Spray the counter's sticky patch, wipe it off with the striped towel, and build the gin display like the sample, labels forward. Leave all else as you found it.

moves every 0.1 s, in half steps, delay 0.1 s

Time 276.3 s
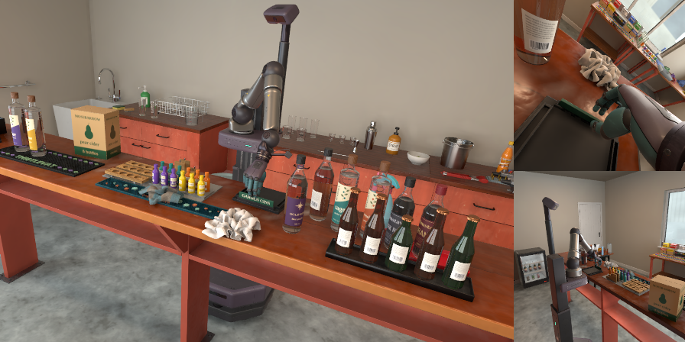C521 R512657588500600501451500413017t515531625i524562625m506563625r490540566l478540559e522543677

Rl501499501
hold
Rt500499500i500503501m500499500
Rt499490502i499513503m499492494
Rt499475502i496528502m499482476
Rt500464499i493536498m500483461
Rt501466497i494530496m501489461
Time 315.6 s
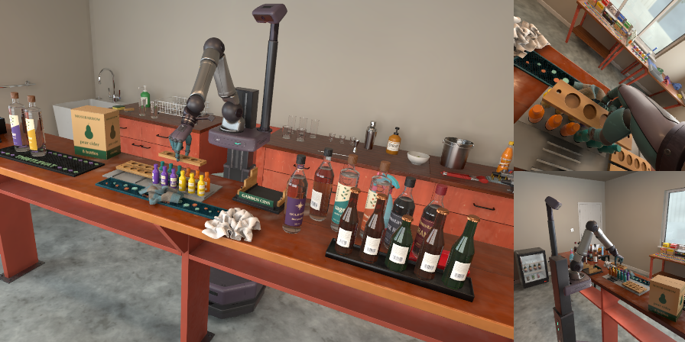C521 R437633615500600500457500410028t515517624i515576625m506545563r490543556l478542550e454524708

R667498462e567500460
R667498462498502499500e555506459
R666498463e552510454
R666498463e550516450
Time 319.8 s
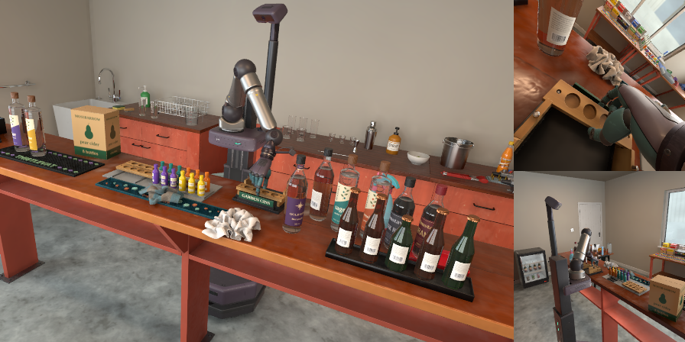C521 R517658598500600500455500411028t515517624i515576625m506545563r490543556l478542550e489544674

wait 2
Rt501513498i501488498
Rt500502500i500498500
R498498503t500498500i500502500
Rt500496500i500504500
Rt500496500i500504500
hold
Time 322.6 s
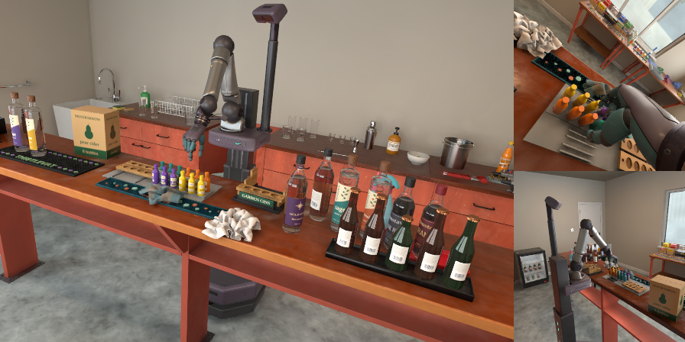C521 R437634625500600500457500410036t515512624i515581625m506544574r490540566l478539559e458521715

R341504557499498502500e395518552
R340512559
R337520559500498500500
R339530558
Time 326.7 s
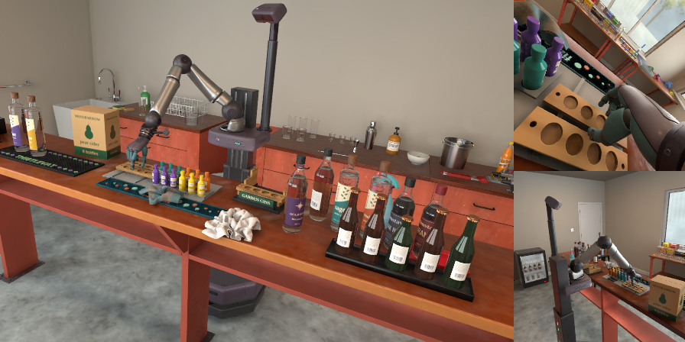C521 R373661650496599490460490409031t515516624i515581625m506544574r490540566l478539559e407549737

R502496501507500498500t500493501
R498500493514500495500
R494504488516500492500t500496500e487516491
R497502488514500495500t500502500e489516492
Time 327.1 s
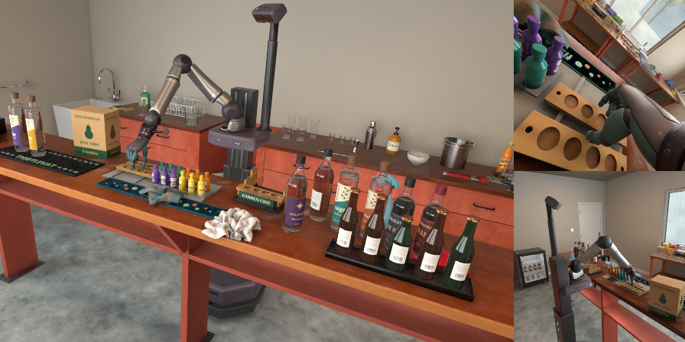C521 R373661650498600495460495409038t515509625i515581625m506544574r490540566l478539559e407549736

R499502494508500496500e492512497
Rt500504500
hold
hold
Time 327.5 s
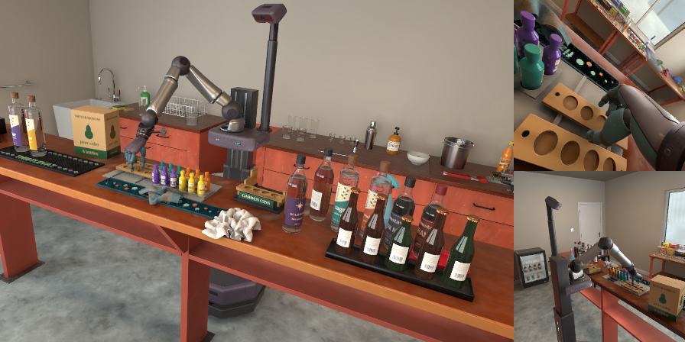C521 R372662648500600500460500408036t515511625i515581625m506544574r490540566l478539559e406551735

hold
R502510501
R500522503
R502522501
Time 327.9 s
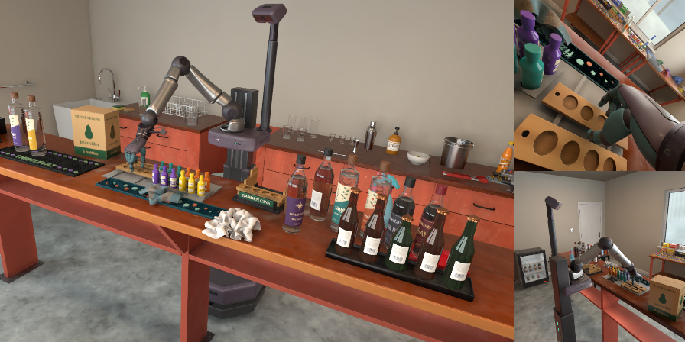C521 R372663648500600500460500408035t515512625i515581625m506544574r490540566l478539559e405551735

R502514501
hold
hold
hold
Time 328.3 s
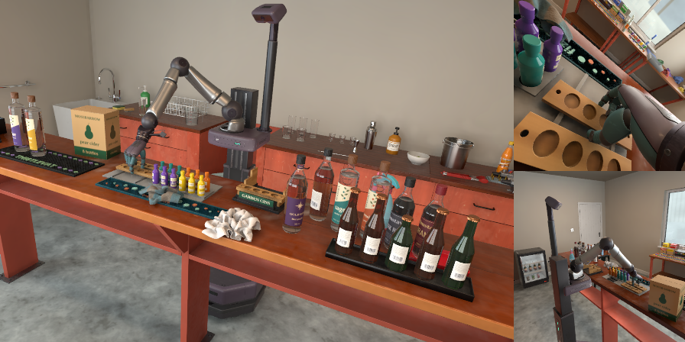C521 R372665648500600500460500408035t515512625i515581625m506544574r490540566l478539559e405552734

hold
Rt500503500i500495500
hold
Rt500504500i500495500
Rt500504500i500495500
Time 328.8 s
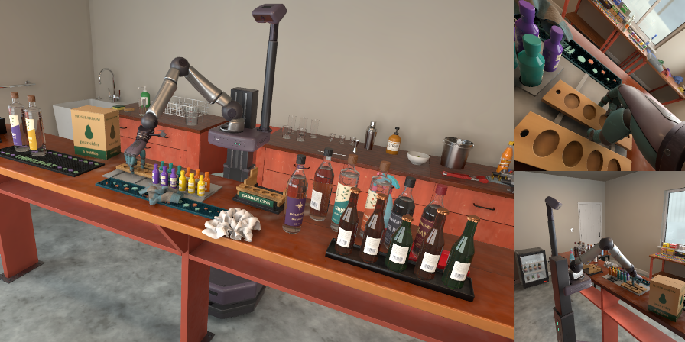C521 R372665648500600500460500408031t515515625i515577625m506544574r490540566l478539559e405552733

Rt500504499
Rt500511498i501488498m500500497r500500498l501500498
Rt501519496i502481496r500500497
Rt501520497i502480496m500500497l501501497
R503486502t502521496i503479495m500500497r500500497
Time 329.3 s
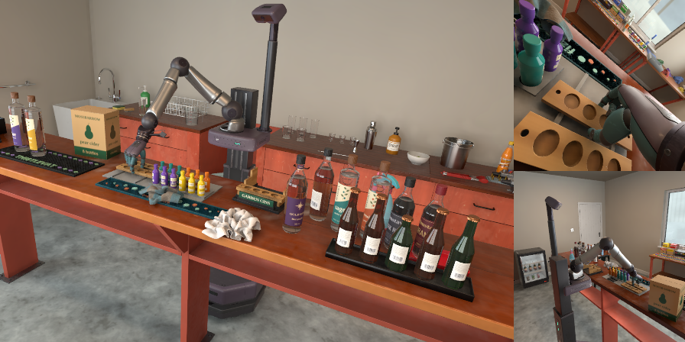C521 R372665648500600500460500408028t515516624i515575625m506544571r490540563l479539557e405552733

R504464501m500500497r500500497l501500498
R511428498m500500497l500500498
R524392495t501521496m500500497r500500497l500500498
R538368493
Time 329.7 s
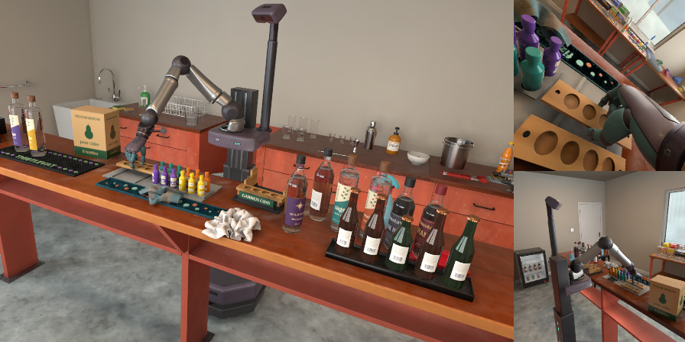C521 R373656648500600500460500409028t515516624i516575625m506544568r490540560l479540554e408548737

R553362489m500500497r500501497l500501498
R576380481e573430516
R607412472t502521496m500500497l500501498e584428490
R636446463500502500500m500501498r499501498e596426461
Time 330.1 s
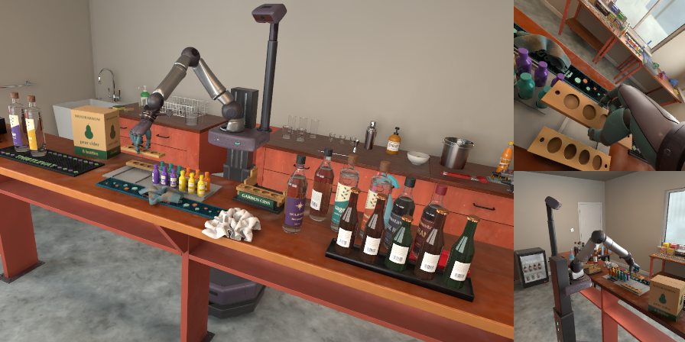C521 R384636645500600500460500408028t515516624i516575625m506544564r491541558l479541552e420536740

R656474461
R662490458
R664496459500502500500
R661498460
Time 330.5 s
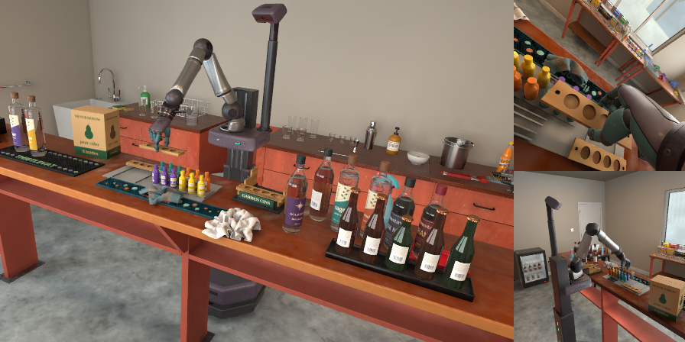C521 R409633638500600500459500409029t515516624i516575625m506545563r490542556l478541551e439525729

R657498462e613466441
R654498462498502499500e599478453
R653498461
R656498461
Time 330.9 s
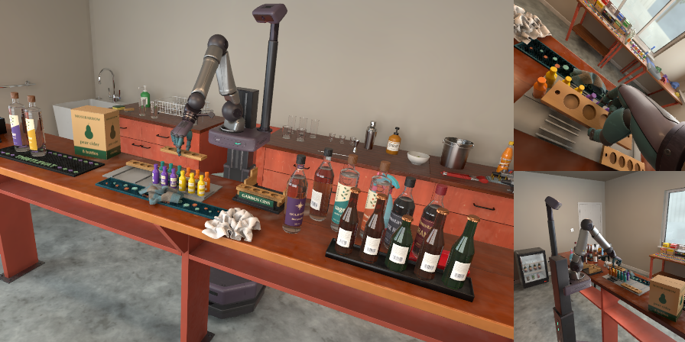C521 R435633631500600500458500409029t515516624i516575625m506545563r490542556l478541551e456520720

R658500460501502498500
R661502460
R662502458500502500500
R664504459498502499500e524512443
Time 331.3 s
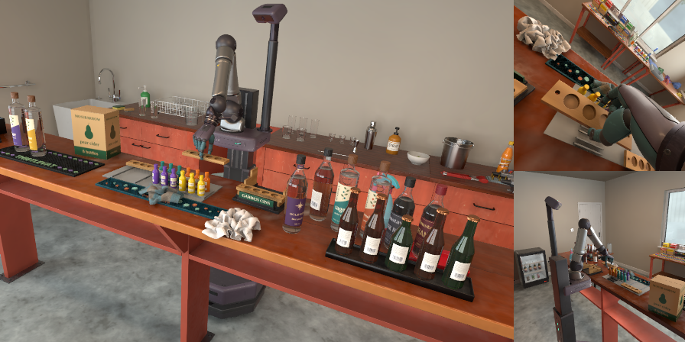C521 R460634624500600501457500410029t515516624i516575625m506545563r490542556l478541551e465520714

R664504459498502499500t503521496r500501499l500501499e523516435
R664504459e523522428
R662502458498502499500e532528422
R663504461e540534418
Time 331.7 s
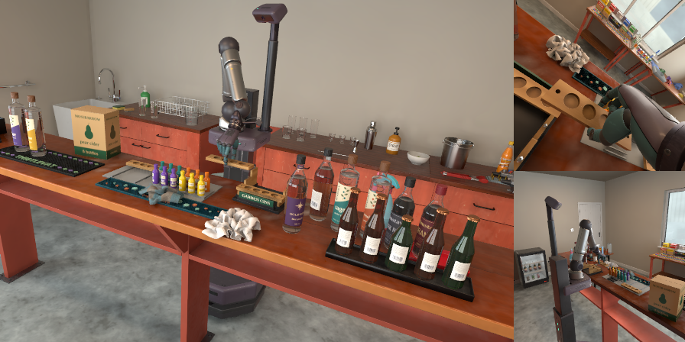C521 R487635617500600500456500410029t516516624i516575625m506545563r490543556l478542551e469523703

R663508461500502500500e548542414
R656516463500502500500e554548413
R636528466
R608540475498502499500
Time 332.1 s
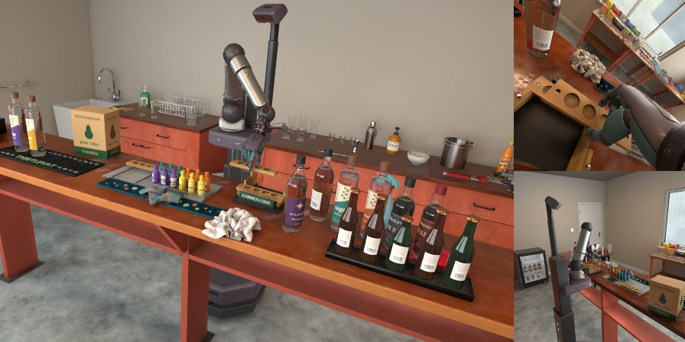C521 R513637610500600500455500411029t516516624i516575625m506545563r490543556l478542550e477531688

R569548484
R536544494
R513528499
R503512502
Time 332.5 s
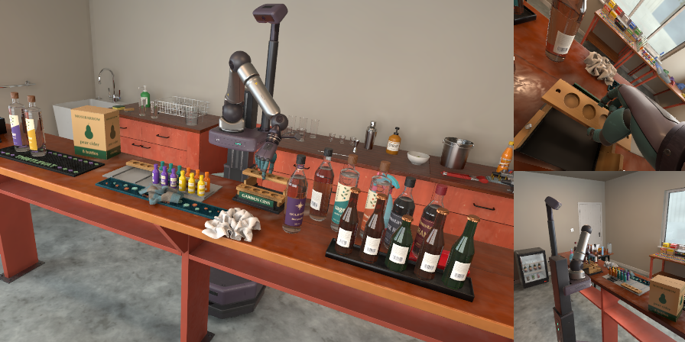C521 R523645608500600500454500411029t516516624i516575625m506545563r490543556l478542550e483536681

hold
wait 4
R496498505
R495498504
hold
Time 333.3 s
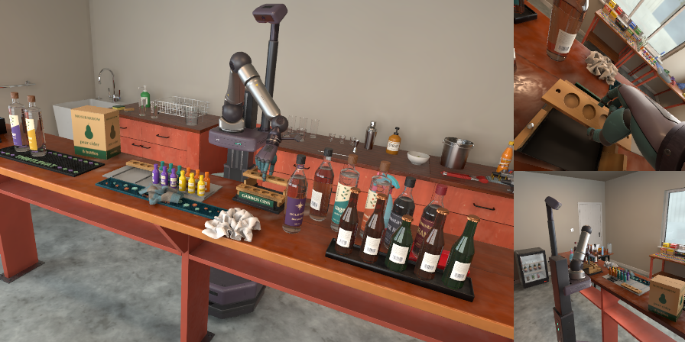C521 R523645608500600500454500411029t516516624i516575625m506545563r490543556l478542550e483536681

hold
hold
R499498504
R500500507
R502502511502500501500
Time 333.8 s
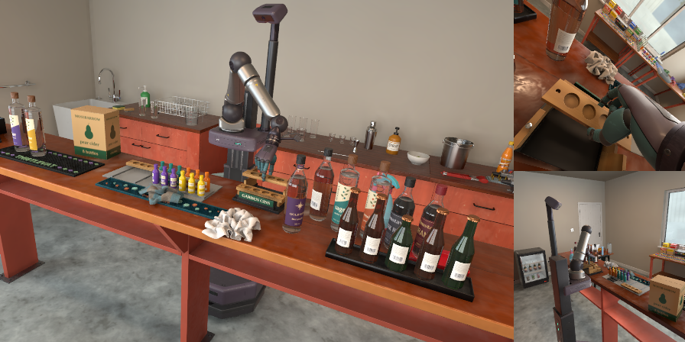C521 R522645608500600500454500411029t516516624i516575625m506545563r490543556l478542550e483536681

R503504512
R504504515
R502506514502498501500
R502506511
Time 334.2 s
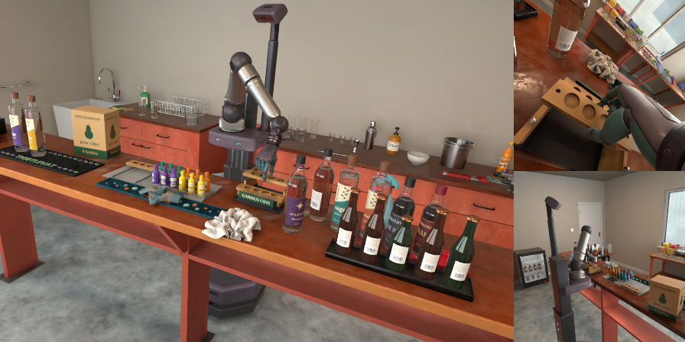C521 R523646610500600501454500411029t516516624i516575625m506545563r490543556l478542550e484536681

R500508507
R499510504
R498512503
R499512502
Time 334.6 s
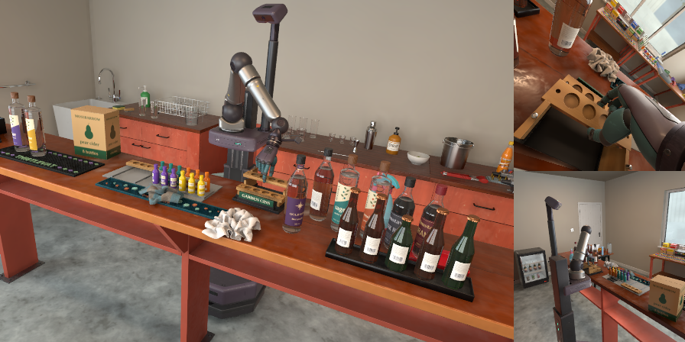C521 R523648610499600501455501411029t516516624i516575625m506545563r490543556l478542550e484537680

R500512503
R500512503
R499512504
hold
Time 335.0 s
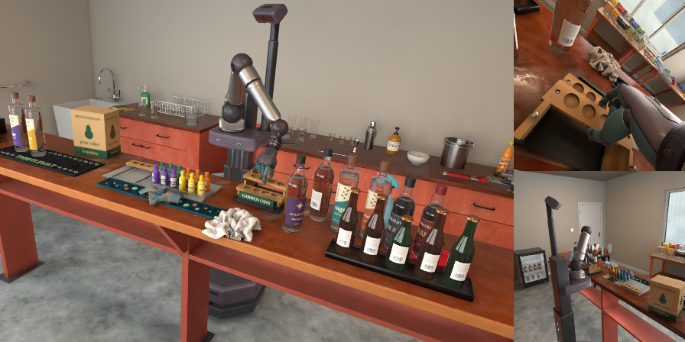C521 R523651610499600501455501411029t516516624i516575625m506545563r490543556l478542550e485538679

R498504503
Rt500521496
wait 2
Rt500512498i501489498
R498496503t500501500i500499500
R496482505t500498500i500502500
R490464507t500496500i500504500
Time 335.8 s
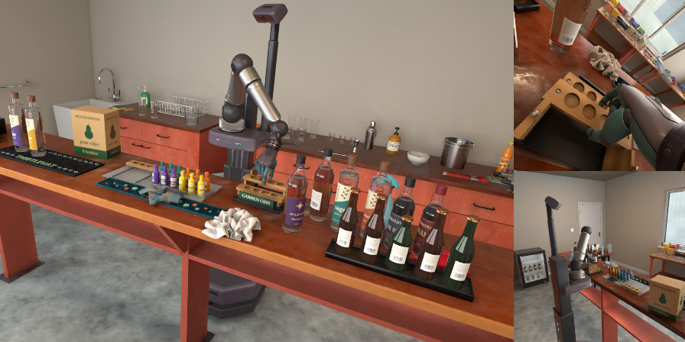C521 R523651610499600501455501411031t516515624i516576625m506545563r490543556l478542550e485538679

R467444515
R437434525i500503500m500500501e454454556
R402430539m500499505r500497503l500499501e439442579
R376434548500498500500t499500500m500500506r500498506l500499504
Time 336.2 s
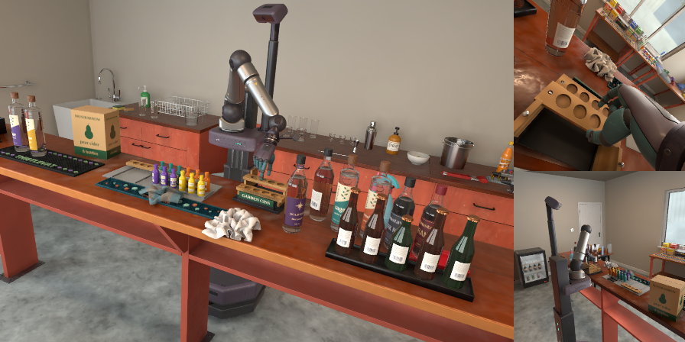C521 R517643612499600501455500411036t516512624i516580625m506545564r490543556l478542550e479531688

R357450556m500500506r500499505l501498507
R346470561500496500500t499501500i499501500m500500506r500500507l501498506
R342488563m500499505l500499502
R342496563r500500504l500500502
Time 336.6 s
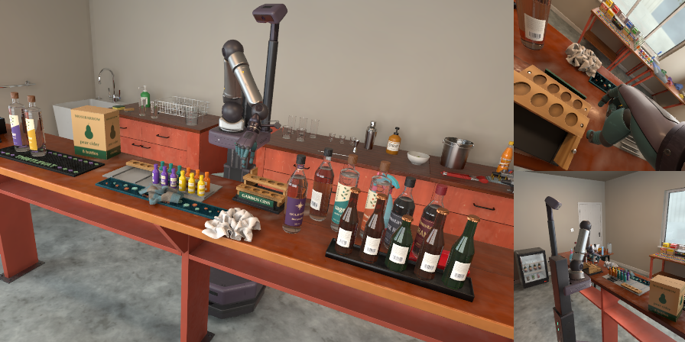C521 R494635621499600501456500410035t515512624i515581625m506544572r490540563l479540557e470522705

R342502563500498500500r500500502
R341506564m500500501l501499502
R339508563500498500500l501500501
R339508563500498500500l501500501
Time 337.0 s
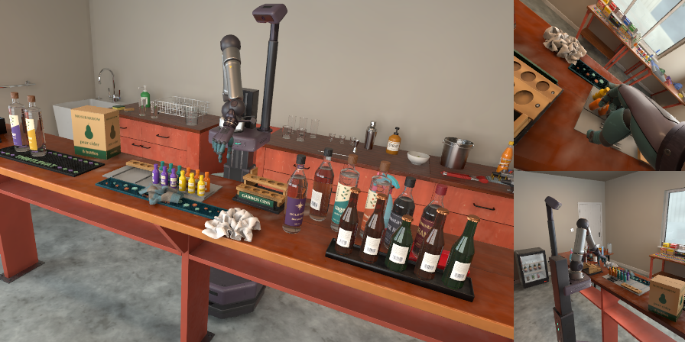C521 R468636631500600501458500409035t515512624i515581625m506543574r490540566l478539559e468519718

R343508561500496500500l500500501
R349508560
R365508555
R384508546499498502500
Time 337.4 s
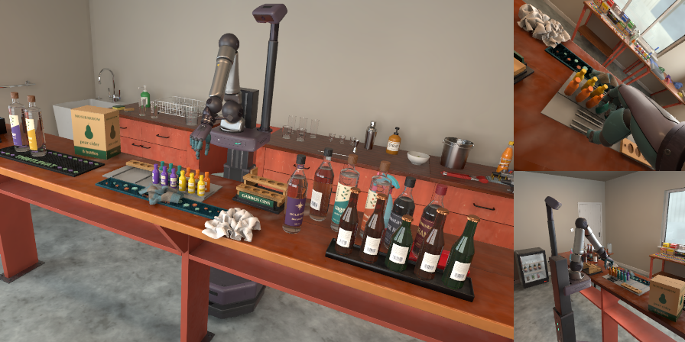C521 R443637640500600501459501409035t515512624i515581625m506543574r490540566l478539560e464518723

R398508541
R399508540
R392510542e408520544
R378516547500498500500e395530555
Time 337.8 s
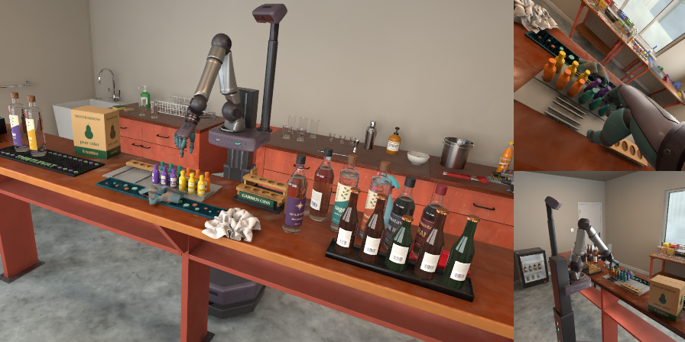C521 R426639647500600501460500408035t515512624i515581625m506543574r490540566l478539560e451520728

R367524553e380544568
R356532558e370560583
R352542560499498502500e366576590
R352552560497498500500e371590591
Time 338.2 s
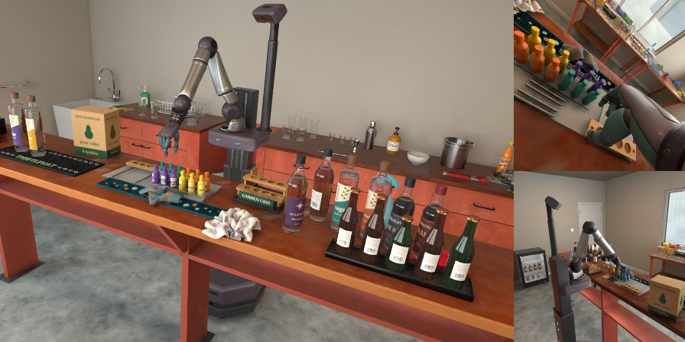C521 R404643655500600501461501408035t515512624i515581625m506543574r490540566l478539560e430529740

R365554555e390594583
R384550546500498500500e411590571
R421546534e440568545
R453542520e460546518
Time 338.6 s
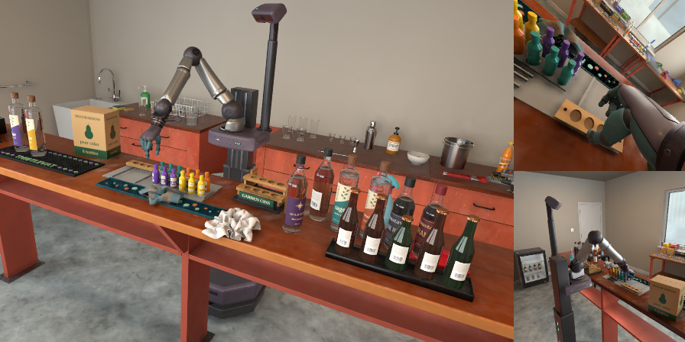C521 R382652663500600500462500407035t515512624i515581625m506543574r490540566l478539560e414544753

R480530510e480522500
Re491508496
hold
hold
